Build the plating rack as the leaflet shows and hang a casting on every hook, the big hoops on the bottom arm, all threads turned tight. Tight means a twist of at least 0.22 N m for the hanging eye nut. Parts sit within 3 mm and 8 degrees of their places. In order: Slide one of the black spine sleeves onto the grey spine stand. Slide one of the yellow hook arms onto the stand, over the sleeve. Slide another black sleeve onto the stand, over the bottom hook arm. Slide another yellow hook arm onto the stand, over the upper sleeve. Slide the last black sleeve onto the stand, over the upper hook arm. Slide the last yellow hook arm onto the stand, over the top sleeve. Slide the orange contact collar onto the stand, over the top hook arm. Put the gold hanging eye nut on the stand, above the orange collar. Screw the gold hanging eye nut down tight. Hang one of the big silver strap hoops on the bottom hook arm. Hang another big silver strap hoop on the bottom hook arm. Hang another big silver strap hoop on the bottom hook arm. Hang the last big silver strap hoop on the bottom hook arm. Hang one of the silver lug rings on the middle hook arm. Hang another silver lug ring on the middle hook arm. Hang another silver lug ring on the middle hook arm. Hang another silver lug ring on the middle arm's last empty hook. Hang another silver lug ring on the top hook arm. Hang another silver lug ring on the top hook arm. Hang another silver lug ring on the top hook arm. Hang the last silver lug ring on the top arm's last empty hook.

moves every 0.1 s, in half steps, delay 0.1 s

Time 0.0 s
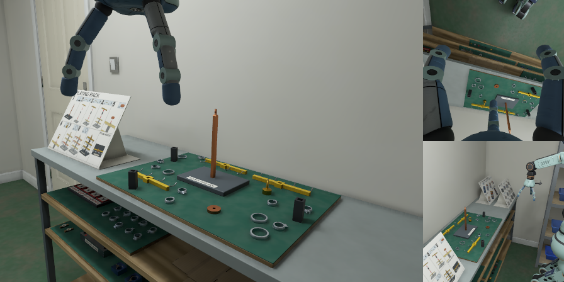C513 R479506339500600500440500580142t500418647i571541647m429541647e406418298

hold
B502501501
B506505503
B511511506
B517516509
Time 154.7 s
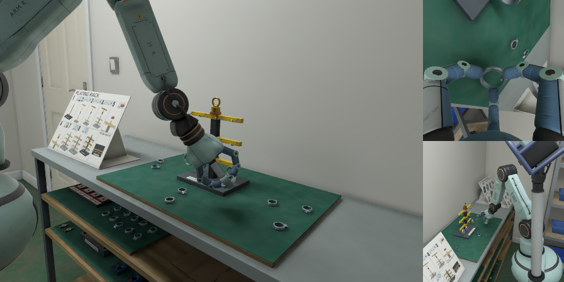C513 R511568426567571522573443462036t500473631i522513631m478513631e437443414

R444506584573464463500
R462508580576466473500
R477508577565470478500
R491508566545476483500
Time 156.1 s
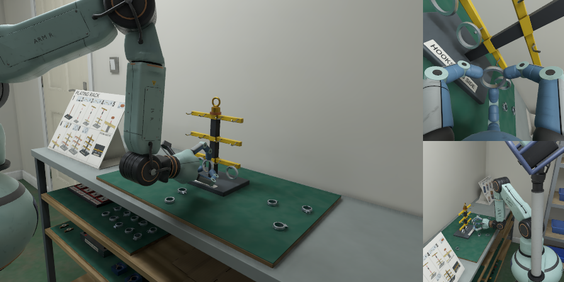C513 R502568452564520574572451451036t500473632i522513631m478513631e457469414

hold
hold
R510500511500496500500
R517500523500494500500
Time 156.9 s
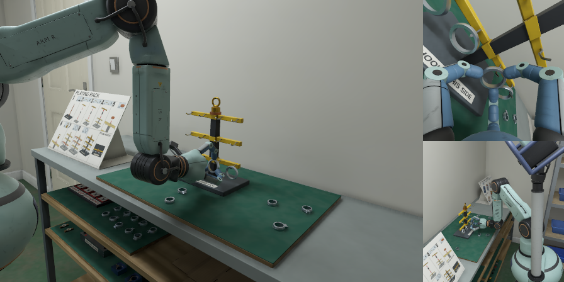C513 R506569458562520576574451453036t500473631i522513631m478513631e457470416

R509512509
R504512505
hold
R500502500
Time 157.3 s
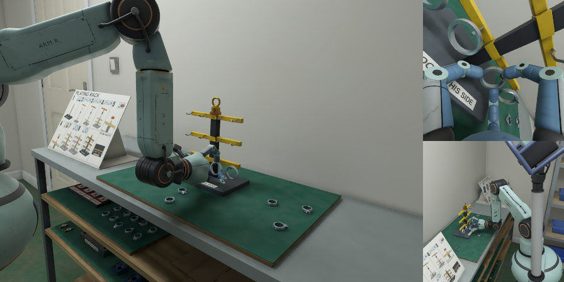C513 R508572460562520576573451453036t500473631i522513631m478513631e458473418

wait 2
Rt500507496i491494495m509494495
Rt500499500i499500500m501500500
Rt500498500i502501500m498501500
R500502500t500496500i503502500m496502500
Rt500494502i505503502m494503502
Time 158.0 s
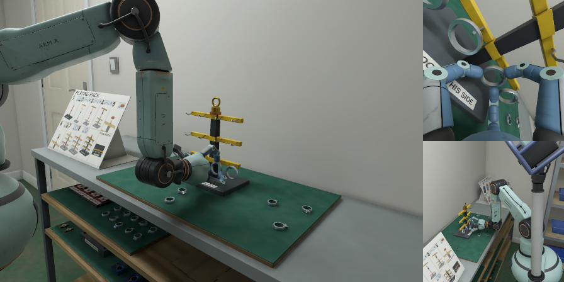C513 R508572460562520576573451453037t500472631i523513631m478513631e458473418

Ri506503504m495503503
Rt500497503i504502503
Rt500499501
R495498494t500500501
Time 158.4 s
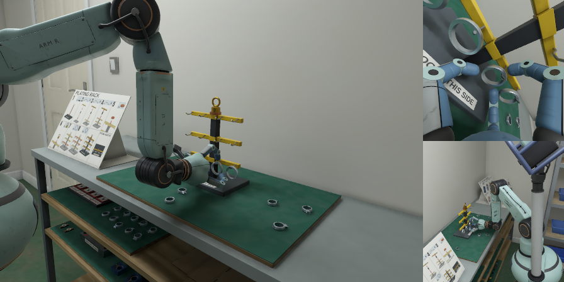C513 R508572460562520576574451453051t500466634i529517635m472517634e458473418

R485494483
R469490477496500502500
R449488476490500507500
R425488491477498513500
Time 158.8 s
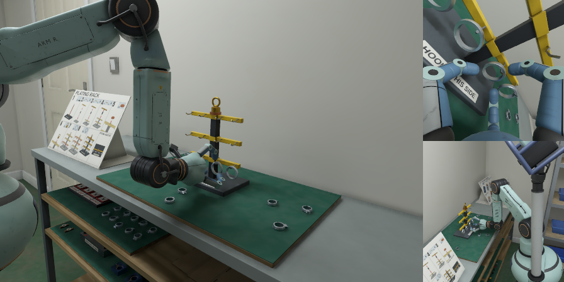C513 R505571457562522576574451454051t500467635i529517635m472517634e458471416

R404490517457494516500
R392494538439486516500
R388496553425476511500
R394496570419468507500
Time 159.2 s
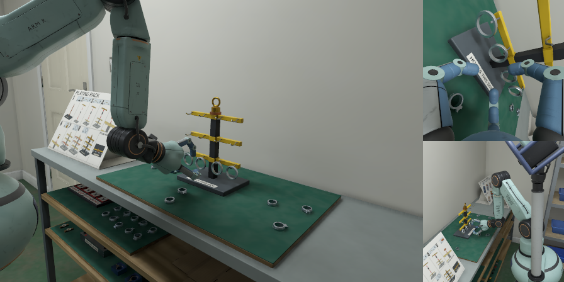C513 R485570459555549568580447472051t500466635i529517635m472517634e444452422

R406494586424462507500
R423494605430460511500
R452494622436464515500
R484494636441470517500
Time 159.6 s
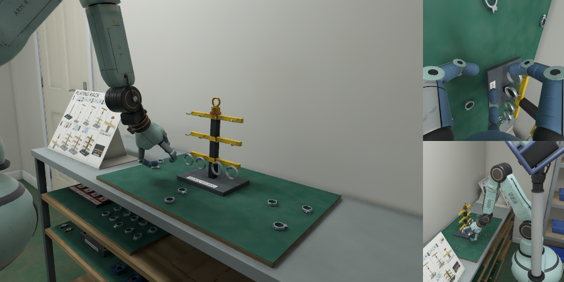C513 R464570476537583542583450525051t500466635i529517635m472517634e417436434

R515498639446480517500
R539502630454490515500
R559504616466496521500
R569506600477500522500
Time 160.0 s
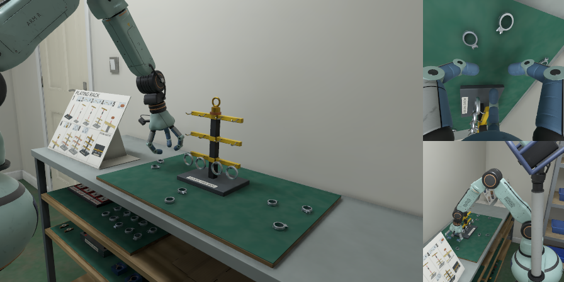C513 R466570505522597509581477554051t500466635i529517635m472517634e416446451

R571508584490500520500
R572510572498500519500
R573516565502500514500
R572522559508500507500
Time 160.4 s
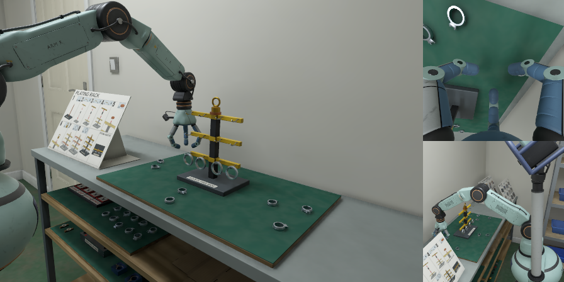C513 R483572525504600498583498555051t500466635i529517635m472517634e431479466

R563524545512500501500
R541520527
R522516514505500496500
hold
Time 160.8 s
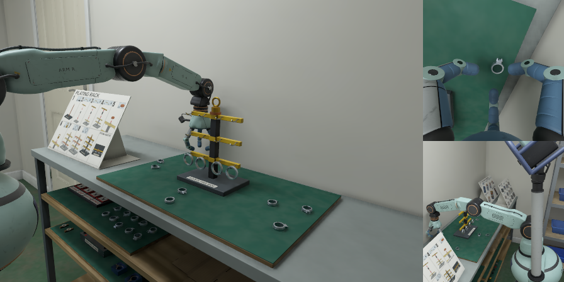C513 R493577533501600502583498556051t500466635i529517635m472517634e436499468

R504500503
R503498501502502499500
hold
hold
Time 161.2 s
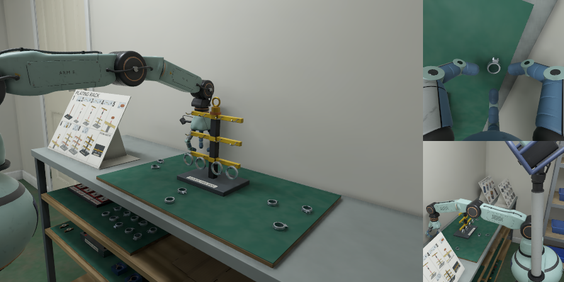C513 R494578534503600503583496555051t500466635i529517635m472517634e436499468

R503516501502498499500t500505498i496498498m504497499
R505532502
R504538500i496498498
R503536501501500497500
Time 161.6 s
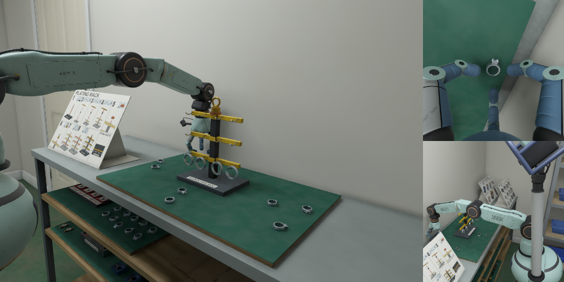C513 R495581534503600504583495556045t500470633i527515633m474515633e436501468

R503530501i498499500
R500520500t500498500
Rt500499500i497498498m504498497
Rt500501500i499500500m500500499
